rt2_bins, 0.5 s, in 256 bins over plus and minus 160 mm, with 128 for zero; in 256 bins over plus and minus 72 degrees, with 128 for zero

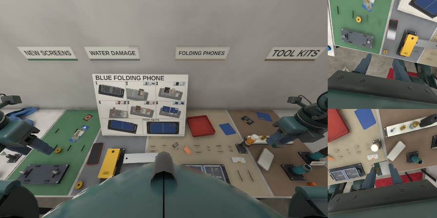R 304 -419 985, 1 0 -100, 1 -100 0, 37. L 250 386 1034, 0 -1 -100, 0 -100 1, 60. Base. Head 0 46. Camera 110 0 1360, 69 0 -72, 0 -100 0

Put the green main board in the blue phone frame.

0 128 128 128 128 128 128 193 128 128 128 128 128 128 115 125 197 128 128 128
